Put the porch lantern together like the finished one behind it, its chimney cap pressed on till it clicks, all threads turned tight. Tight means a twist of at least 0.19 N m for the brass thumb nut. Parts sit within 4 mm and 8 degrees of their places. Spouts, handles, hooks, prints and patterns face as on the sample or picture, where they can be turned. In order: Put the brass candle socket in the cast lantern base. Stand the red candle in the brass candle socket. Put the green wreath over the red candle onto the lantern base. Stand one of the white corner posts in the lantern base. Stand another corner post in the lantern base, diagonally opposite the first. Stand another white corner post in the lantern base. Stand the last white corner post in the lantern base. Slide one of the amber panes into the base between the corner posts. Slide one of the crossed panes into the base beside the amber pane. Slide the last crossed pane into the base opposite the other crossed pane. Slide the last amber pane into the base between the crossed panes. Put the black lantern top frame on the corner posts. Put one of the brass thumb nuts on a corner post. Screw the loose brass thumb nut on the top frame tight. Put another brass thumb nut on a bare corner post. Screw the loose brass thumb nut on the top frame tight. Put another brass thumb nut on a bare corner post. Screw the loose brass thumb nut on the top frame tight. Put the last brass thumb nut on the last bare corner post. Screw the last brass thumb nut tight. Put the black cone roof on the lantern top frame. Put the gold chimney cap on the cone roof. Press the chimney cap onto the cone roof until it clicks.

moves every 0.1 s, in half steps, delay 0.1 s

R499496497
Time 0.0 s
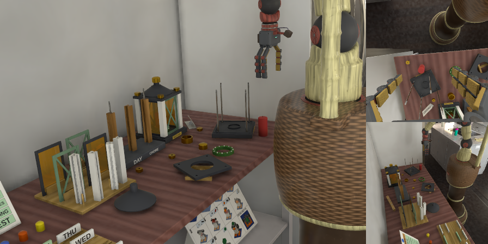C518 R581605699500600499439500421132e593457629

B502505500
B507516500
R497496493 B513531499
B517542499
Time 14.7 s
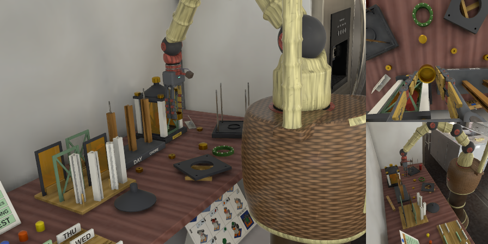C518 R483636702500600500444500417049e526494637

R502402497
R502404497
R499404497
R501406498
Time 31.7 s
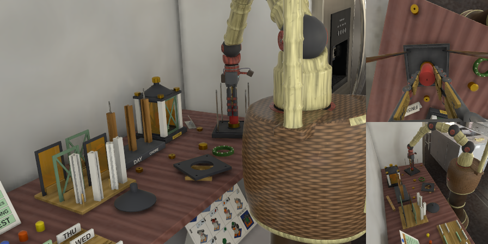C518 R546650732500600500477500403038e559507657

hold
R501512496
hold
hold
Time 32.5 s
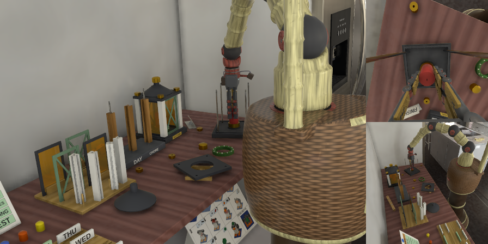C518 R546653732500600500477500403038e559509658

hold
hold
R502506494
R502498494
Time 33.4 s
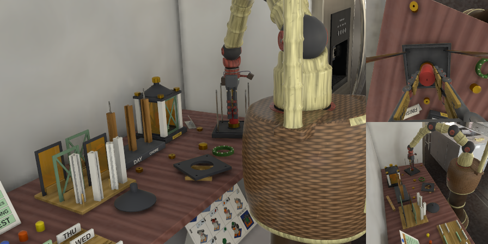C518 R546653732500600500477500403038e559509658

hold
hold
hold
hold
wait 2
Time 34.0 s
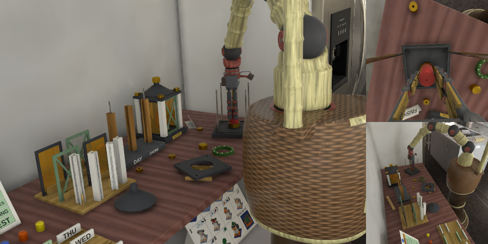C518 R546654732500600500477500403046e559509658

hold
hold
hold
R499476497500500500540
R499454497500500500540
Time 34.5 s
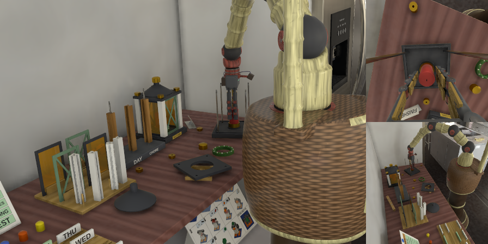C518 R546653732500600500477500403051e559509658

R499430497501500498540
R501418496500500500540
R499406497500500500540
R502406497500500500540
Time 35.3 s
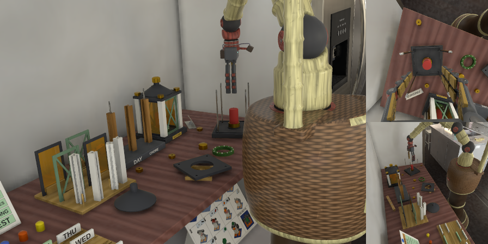C518 R546621732500600501477501403090e561488647

R478446429
R471478405
R467496392
R466500394
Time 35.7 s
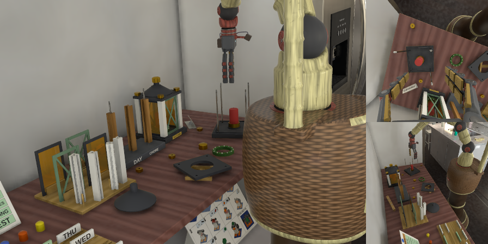C518 R542610718500600501477501403103e559475636

R470514396
R472532400
R476556415
R479576432
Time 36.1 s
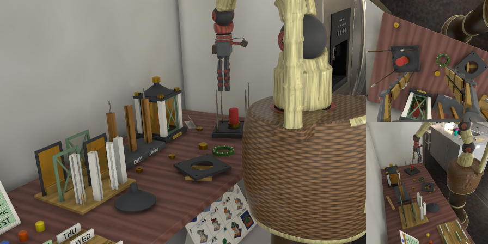C518 R535613696500600501477501403103e556468625

R483592447
R487598455
R490598459
R490596459
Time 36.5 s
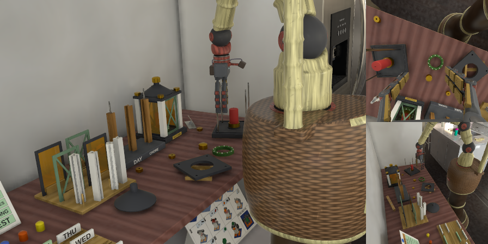C518 R531633684501600500477500403103e551475629

R490592459
R489584463
R492564473
R496542481
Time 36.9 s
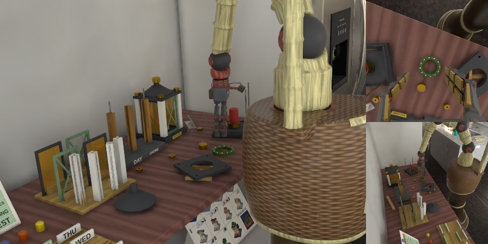C518 R529654676500600500477500403103e545488636

R498516492
hold
R499496497
hold
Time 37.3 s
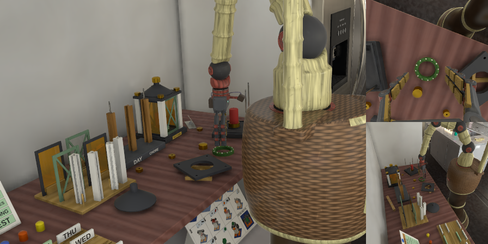C518 R528660674500600500477500403103e543492638

hold
hold
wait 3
R501496498500504500500
R501498498500510500500
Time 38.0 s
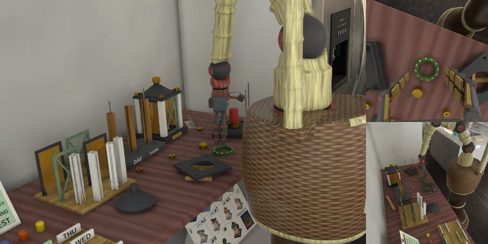C518 R528660673500600500477500403103e543492638

R499502497500516500500
R499506497500520500500
R498514499500524500500
R498522499500524500500
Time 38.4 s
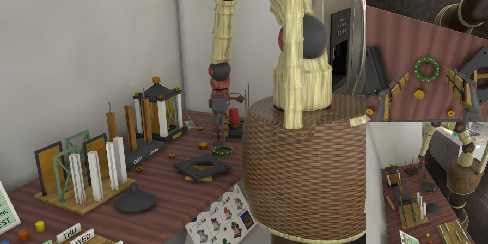C518 R528661674500600500467500406103e543493638

R499532497500514500500
R499536497
R501532496
R501522498502500501500
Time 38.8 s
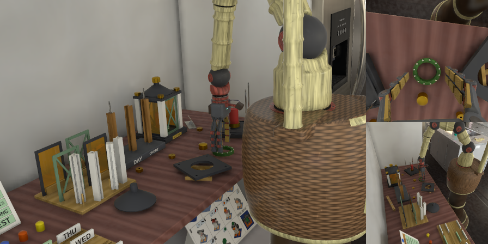C518 R528668674500600499456500410103e541500641

R501510498
hold
hold
hold
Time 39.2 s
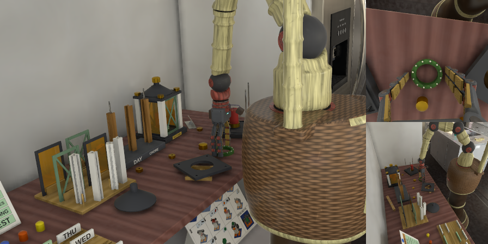C518 R528672674500600500456500410103e541502642

R499496497500500500470
hold
hold
hold
hold
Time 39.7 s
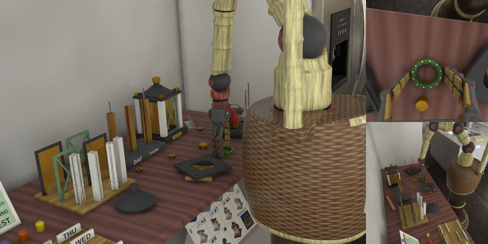C518 R527672674500600500456500410097e541502642

hold
hold
hold
hold
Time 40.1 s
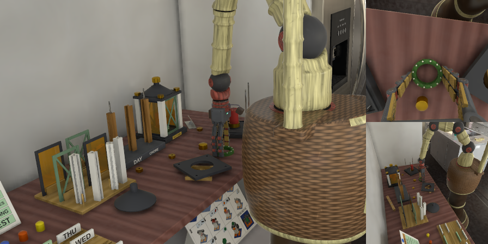C518 R527671674500600500456500410085e541502642

hold
R501494498
R501480498
R501458498
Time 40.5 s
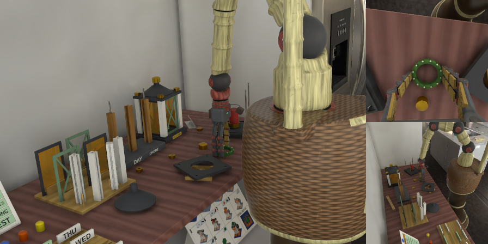C518 R528671674500600500456500410085e541502642

R501430498
R503410502500498500500
R505396511500496500500
R507394517498494499500
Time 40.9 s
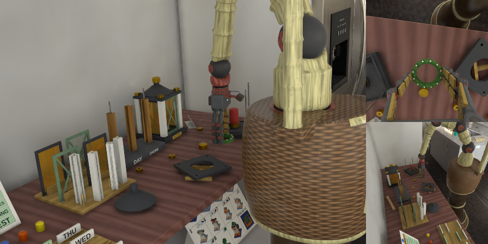C518 R528655675500600501457500410085e544491637

R507392522498494499500
R508394523498494499500
R509392526500492500500
R511394527498492499500
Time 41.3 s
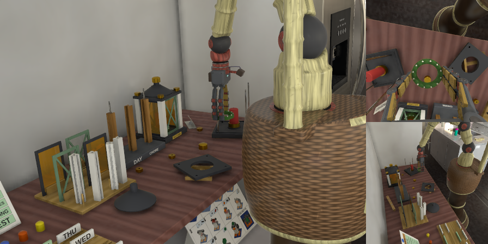C518 R529633680500600500462500408085e549476628

R514402539498492499500
R519416557500492500500
R527440577500492500500
R531466592501492498500
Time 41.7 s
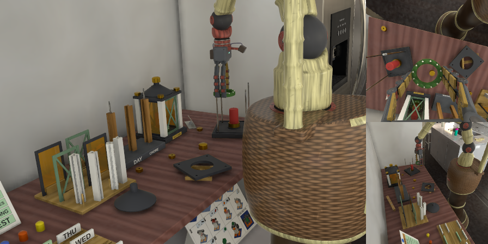C518 R533613690499600500468500405085e555467622

R533486600501492498500
R533494600501492498500
R534496599503492499500
R533498596503494499500
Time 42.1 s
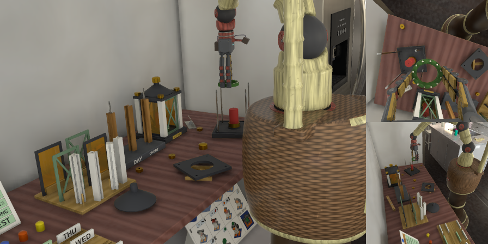C518 R540611713500600499474499404085e558473633

R530514586503494499500
R525538573503494499500
R515572542
R505594513
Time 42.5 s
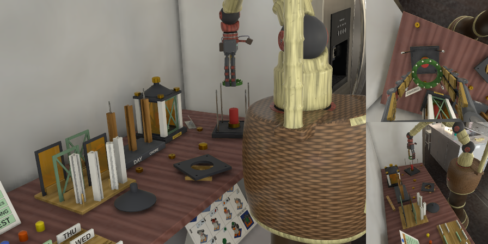C518 R546617731500600499478499402085e561485645

R499606497
R499604494
R499602494
R499598494
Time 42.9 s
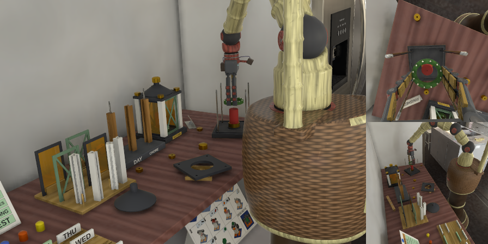C518 R546640732500600499478499402085e560499653

R498582496
R498562496
R499536494
R502516494
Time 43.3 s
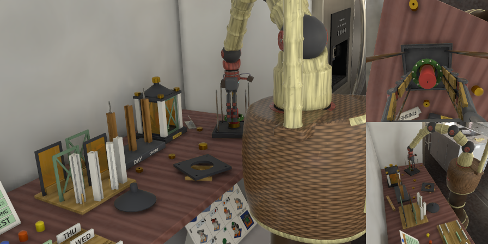C518 R546657732500600499478500402085e559511658

R501502496
hold
hold
hold
hold
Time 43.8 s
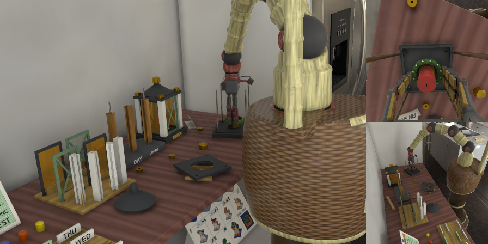C518 R546659732500600500478500402085e559513659

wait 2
R501508498
R500520500
R499524497
R498518499
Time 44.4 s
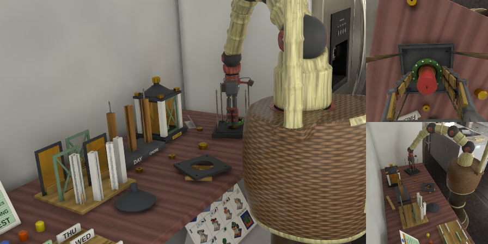C518 R546661732500600500478500402085e559516660

R499514497
R499510497
R501506496
hold
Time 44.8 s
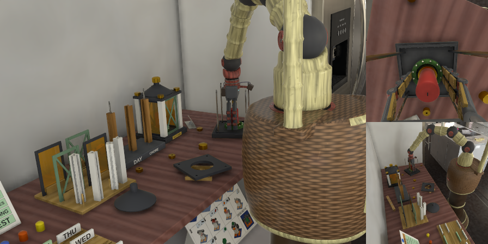C518 R545665732500600500478500402085e558519660

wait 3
R502496497500500500512
hold
hold
R499496497
hold
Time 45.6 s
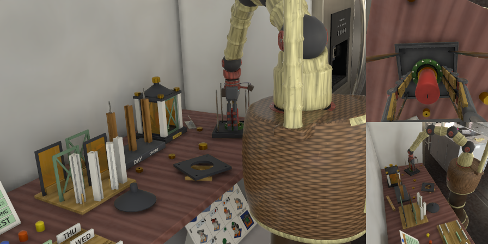C518 R546666732500600500478500402085e558519661

hold
hold
hold
hold
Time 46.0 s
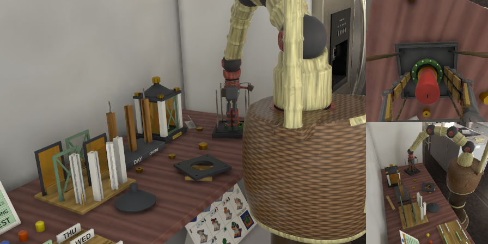C518 R546666732500600500478500402097e558519661

hold
R499482497
R499464497
R499438497
R501420496
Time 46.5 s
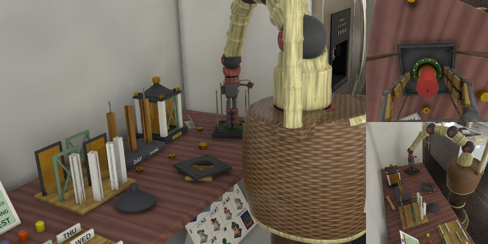C518 R546661732500600500478500402097e558517660

R502414497
R502420497
R499438497
R498458499
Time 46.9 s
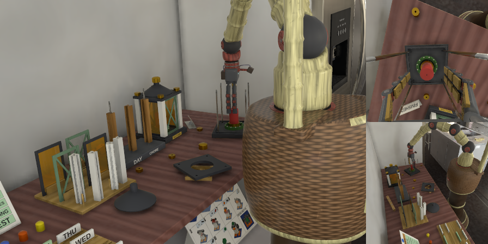C518 R546645732500600500478500402097e559504655

R499478497
hold
hold
Re498500511
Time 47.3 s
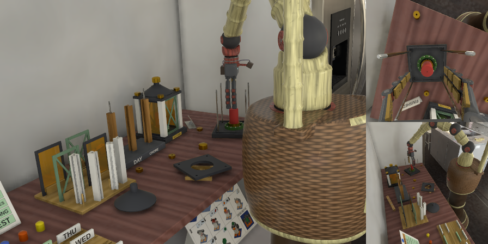C518 R546641732500600500478500402097e559501654

hold
hold
R501480496500500500460
R501458496500500500460
